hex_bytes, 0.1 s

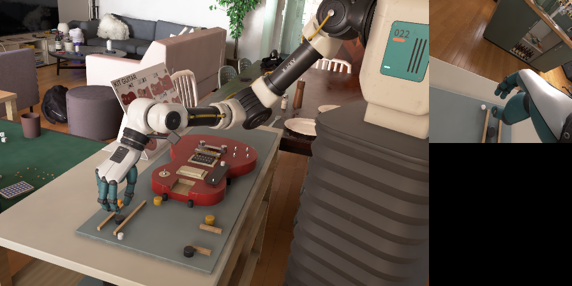R -179 496 740, 1 100 0, -54 1 -84, 22, tips 15 28 124, 24 65 125, 6 66 125, -10 40 66, -21 39 60. Base. Camera 604, 3 40 92, 100 -9 0

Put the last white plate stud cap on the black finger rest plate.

7FF802806800800800C518008008008008008008007EF800800800800800800800800800800
